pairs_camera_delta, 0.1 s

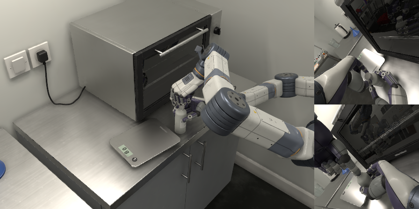R 88 41 1291, -75 55 -38, -66 -52 55, 33, tips 16 22 124, 19 70 125, 4 70 125, -12 68 121, -28 66 109. L 88 1 1258, 0 78 62, 96 -17 22, 7, tips 15 -31 123, 15 -62 124, 6 -45 63, -10 -43 56, -22 -42 51. Camera 909, 0 -78 -62

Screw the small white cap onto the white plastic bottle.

R: position x=+0 y=+1 z=-1 rotation rx=+0.0 ry=-0.1 rz=-0.1 grip=-15 thumb thumb_x=+3 thumb_y=+43 thumb_z=-18 index index_x=+1 index_y=-26 index_z=-9 middle middle_x=+0 middle_y=-13 middle_z=-4 ring ring_x=+0 ring_y=-7 ring_z=-2 little little_x=+0 little_y=+1 little_z=+0 | L: position x=+1 y=+0 z=+0 rotation rx=+0.0 ry=+0.0 rz=-0.1 grip=-7 thumb thumb_x=+5 thumb_y=-30 thumb_z=-13 index index_x=+6 index_y=+29 index_z=-14 middle middle_x=+0 middle_y=+0 middle_z=+0 ring ring_x=+0 ring_y=+1 ring_z=+0 little little_x=+1 little_y=+1 little_z=+1
